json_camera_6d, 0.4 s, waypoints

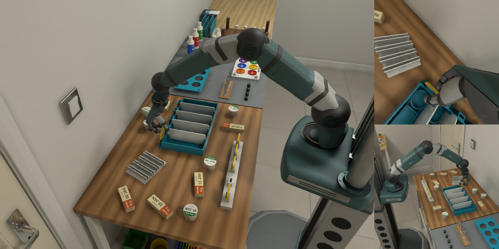R -97 31 1197, 47 74 49, -85 22 49, 8, tips 22 29 127, 18 60 109, 6 43 74. Base. Camera 866, -1 -76 -65
{"arm": {"position": [-0.097, 0.031, 1.197], "rotation": [-0.249, 0.641, -0.726, -0.846, 0.221, 0.486], "gripper": 0.008, "thumb": [0.022, 0.029, 0.127], "index": [0.018, 0.060, 0.109], "middle": [0.006, 0.043, 0.074]}, "base": [0.000, 0.000, 0.000]}

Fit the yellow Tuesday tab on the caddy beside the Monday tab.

{"arm": {"position": [-0.097, 0.031, 1.197], "rotation": [-0.249, 0.642, -0.725, -0.845, 0.221, 0.486], "gripper": 0.006, "thumb": [0.016, 0.032, 0.126], "index": [0.018, 0.061, 0.109], "middle": [0.005, 0.044, 0.074]}, "base": [0.000, 0.000, 0.000]}
